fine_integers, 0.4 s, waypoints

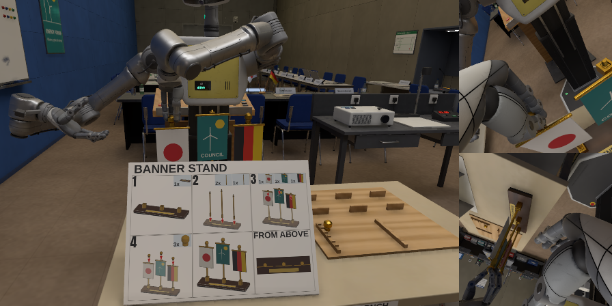R 407 -427 293, 23 91 33, -10 36 -93, 104, tips 9 -10 133, 25 112 135, 7 113 135, -11 113 131. L 494 -163 311, -1 0 -100, 100 6 -1, 1, tips 18 -44 132, 23 -52 134, 5 -70 137, -13 -55 131. Base. Camera 1476 -156 509, -94 16 -31, 16 99 2
40721,-42749,29268,-12017,2663,-480,10370,876,-996,13307,2488,11226,13491,650,11270,13534,-1136,11310,13134,49412,-16288,31108,-21452,-22828,111,116,1764,-4384,13187,2320,-5217,13440,526,-7023,13652,-1265,-5497,13136,0,0,0

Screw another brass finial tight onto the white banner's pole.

40693,-42788,29268,-12019,2641,-549,10370,877,-993,13308,2491,11222,13493,655,11266,13535,-1140,11305,13136,49769,-16207,31101,-24356,-19821,22,0,2049,-7180,11771,2022,-3485,12559,562,-5300,12936,-1080,-5541,13041,-3,-67,0
